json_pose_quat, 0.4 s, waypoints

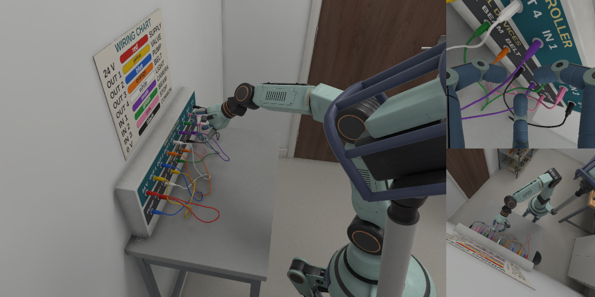R 617 -73 188, 73 13 -67, 49 -79 38, 34, tips 0 -25 133, 21 12 133, -21 12 132. Base. Camera 131 664 829, 35 -68 -64, -89 -45 -2
{"arm": {"position": [0.617, -0.073, 0.188], "rotation": [0.071, 0.856, 0.317, 0.402], "gripper": 0.034, "thumb": [0.000, -0.025, 0.133], "index": [0.021, 0.012, 0.133], "middle": [-0.021, 0.012, 0.132]}, "base": [0.000, 0.000, 0.000]}

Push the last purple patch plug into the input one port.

{"arm": {"position": [0.545, -0.091, 0.248], "rotation": [0.071, 0.857, 0.318, 0.400], "index": [0.021, 0.013, 0.133], "middle": [-0.022, 0.012, 0.132]}}
